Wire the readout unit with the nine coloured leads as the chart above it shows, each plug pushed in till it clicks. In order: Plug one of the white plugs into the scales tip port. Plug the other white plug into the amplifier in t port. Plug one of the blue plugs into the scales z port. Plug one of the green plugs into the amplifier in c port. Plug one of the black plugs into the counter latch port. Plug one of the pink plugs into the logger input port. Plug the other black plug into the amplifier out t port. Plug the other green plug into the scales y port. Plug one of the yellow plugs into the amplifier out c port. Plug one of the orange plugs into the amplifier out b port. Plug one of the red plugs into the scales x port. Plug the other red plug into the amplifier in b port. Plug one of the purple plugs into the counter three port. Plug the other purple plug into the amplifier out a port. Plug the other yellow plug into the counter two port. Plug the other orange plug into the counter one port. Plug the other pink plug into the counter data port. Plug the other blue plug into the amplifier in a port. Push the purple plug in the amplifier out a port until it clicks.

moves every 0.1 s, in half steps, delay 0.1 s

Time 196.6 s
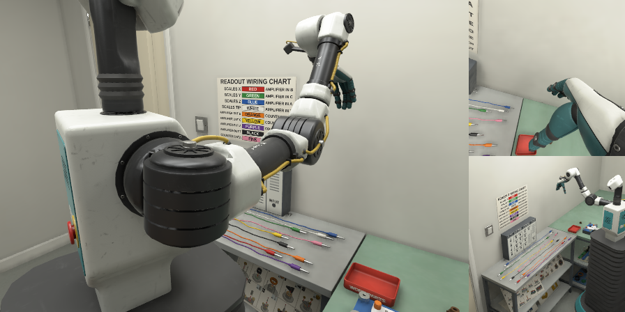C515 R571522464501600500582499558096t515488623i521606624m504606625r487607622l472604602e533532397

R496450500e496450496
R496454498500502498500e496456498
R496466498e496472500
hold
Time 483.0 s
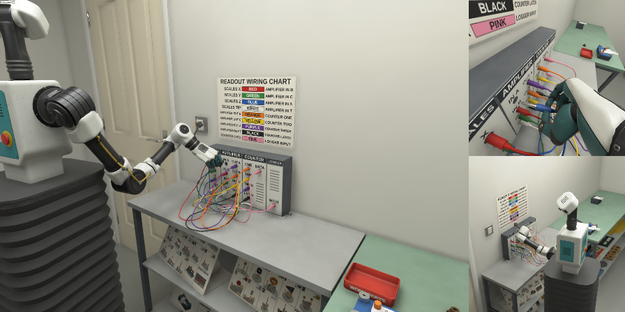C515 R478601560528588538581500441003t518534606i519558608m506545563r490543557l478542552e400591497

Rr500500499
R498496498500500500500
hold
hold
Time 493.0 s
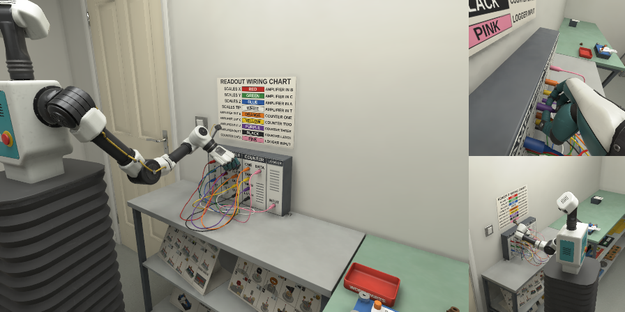C515 R497604561532588536575500434001t518536606i519558608m506545563r490543556l478541551e414584500

R496496496t500496500i499504499
R494490494t499491500i498510499m500499503r500499502l500499501
R492482493t498484500i498517499m500500506r500499506l501497503
R487470487t499489501i498513500m500500506r500500505l500498505
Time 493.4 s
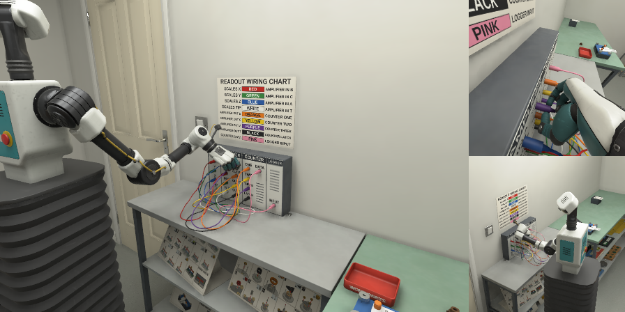C515 R496604560532588536575500434009t517530606i518563607m506544564r490542556l478541551e413584499

R482460477i499506500m500500506r500499503
R474446468t500499500m500499505r500500502l500500502
R467432456i500499500m500499504r500500502l501500502
R458424447r500500502
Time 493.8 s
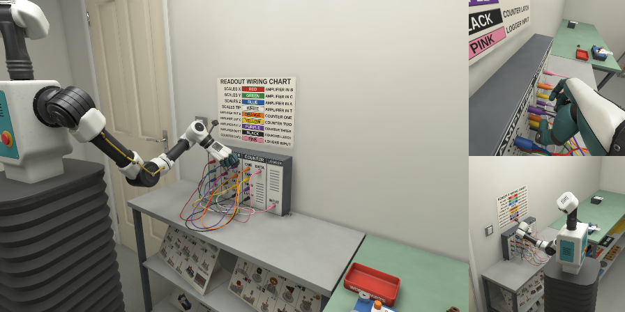C515 R493597556532588536575500434025t516519607i516575607m506544572r490541562l478539556e413586497

R450422435r500500502
R443424428r500500502l500500502
R439430422r500500502
R450448437m500500501
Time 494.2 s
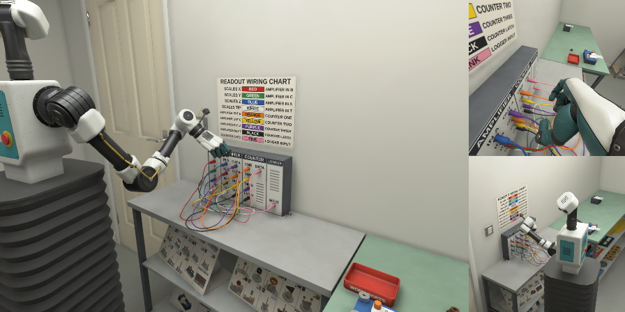C515 R484582544532587536575500434025t516519607i516575607m506543574r490541564l479539558e412589492

R472472466r500499501l500500501
hold
hold
hold
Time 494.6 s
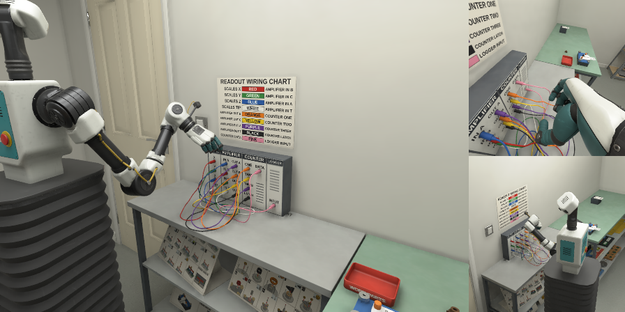C515 R478575535532588536575500434025t516519607i516575607m506543574r490540566l479539559e412590489

R496496500
hold
hold
hold
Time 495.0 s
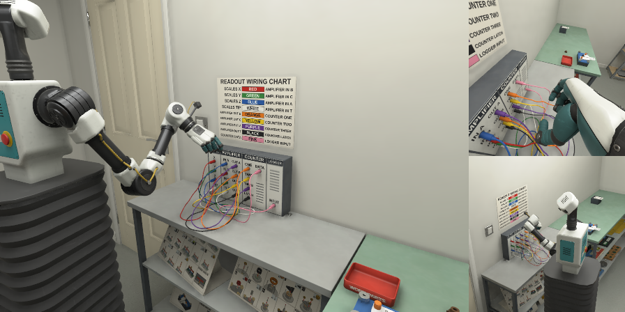C515 R478575536532588536575500434025t516519607i516575607m506543575r490540566l479539559e412590489

hold
hold
hold
hold
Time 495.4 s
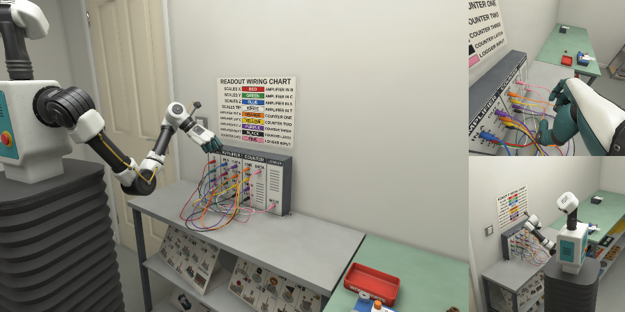C515 R478575536532588536575500434025t516519607i516575607m506543575r490540566l479539559e412590489

hold
hold
hold
hold
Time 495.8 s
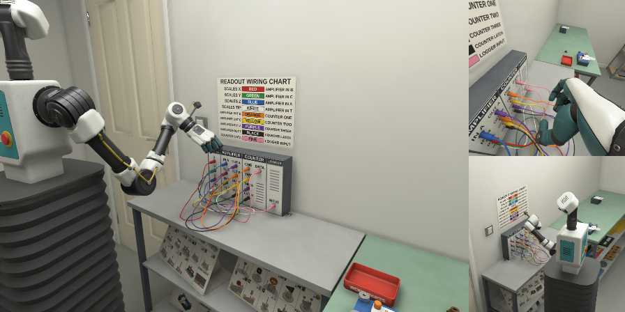C515 R478575536532588536575500434025t516519607i516575607m506543575r490540566l479539559e412590489

done
